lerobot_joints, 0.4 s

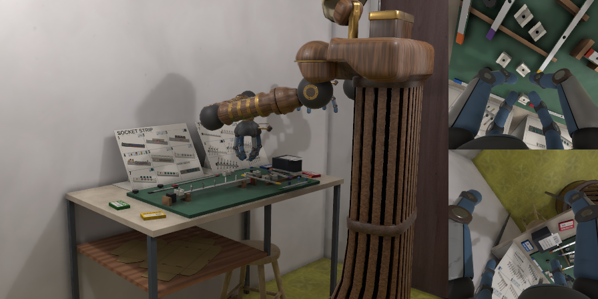R joints 102 116 -94 106 114 -79 -89, 450 -677 318, 0 0 -100, 0 100 0, 195, tips 0 -110 179, 109 0 179, 0 109 179, -109 0 179. L joints 8 74 -83 95 75 -98 55, 589 -150 117, 0 0 -100, -86 51 0, 39, tips 0 29 179, 29 0 179, 0 -29 179, -29 0 179. Torso joints 343. Base. Camera -612 1918 573, 53 -83 -17, -84 -54 0
{"right_j1.pos": 102.0, "right_j2.pos": 116.2, "right_j3.pos": -94.3, "right_j4.pos": 106.4, "right_j5.pos": 114.3, "right_j6.pos": -79.0, "right_j7.pos": -89.0, "right_grip.pos": 100, "right_thumb_x.pos": 0.0, "right_thumb_y.pos": -109.6, "right_thumb_z.pos": 178.9, "right_index_x.pos": 109.4, "right_index_y.pos": 0.0, "right_index_z.pos": 179.0, "right_middle_x.pos": 0.0, "right_middle_y.pos": 109.4, "right_middle_z.pos": 179.0, "right_ring_x.pos": -109.4, "right_ring_y.pos": 0.0, "right_ring_z.pos": 179.0, "left_j1.pos": 7.7, "left_j2.pos": 74.4, "left_j3.pos": -83.1, "left_j4.pos": 95.5, "left_j5.pos": 74.7, "left_j6.pos": -98.1, "left_j7.pos": 55.3, "left_grip.pos": 20, "left_thumb_x.pos": 0.0, "left_thumb_y.pos": 29.3, "left_thumb_z.pos": 179.0, "left_index_x.pos": 29.0, "left_index_y.pos": -0.3, "left_index_z.pos": 178.5, "left_middle_x.pos": 0.0, "left_middle_y.pos": -29.1, "left_middle_z.pos": 178.8, "left_ring_x.pos": -28.9, "left_ring_y.pos": -0.3, "left_ring_z.pos": 178.6, "t1.pos": 343.1, "forward.pos": 0.0, "left.pos": 0.0, "turn_left.pos": 0.0}

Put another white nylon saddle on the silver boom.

{"right_j1.pos": 102.0, "right_j2.pos": 116.2, "right_j3.pos": -94.3, "right_j4.pos": 106.4, "right_j5.pos": 114.3, "right_j6.pos": -79.0, "right_j7.pos": -89.0, "right_grip.pos": 100, "right_thumb_x.pos": 0.0, "right_thumb_y.pos": -109.6, "right_thumb_z.pos": 178.9, "right_index_x.pos": 109.4, "right_index_y.pos": 0.0, "right_index_z.pos": 179.0, "right_middle_x.pos": 0.0, "right_middle_y.pos": 109.4, "right_middle_z.pos": 179.0, "right_ring_x.pos": -109.4, "right_ring_y.pos": 0.0, "right_ring_z.pos": 179.0, "left_j1.pos": 8.0, "left_j2.pos": 71.7, "left_j3.pos": -85.6, "left_j4.pos": 94.4, "left_j5.pos": 71.8, "left_j6.pos": -95.5, "left_j7.pos": 54.4, "left_grip.pos": 20, "left_thumb_x.pos": 0.0, "left_thumb_y.pos": 29.4, "left_thumb_z.pos": 179.0, "left_index_x.pos": 29.3, "left_index_y.pos": -0.3, "left_index_z.pos": 178.7, "left_middle_x.pos": 0.0, "left_middle_y.pos": -29.7, "left_middle_z.pos": 178.7, "left_ring_x.pos": -29.2, "left_ring_y.pos": -0.4, "left_ring_z.pos": 178.8, "t1.pos": 343.0, "forward.pos": 0.0, "left.pos": -0.1, "turn_left.pos": 0.0}
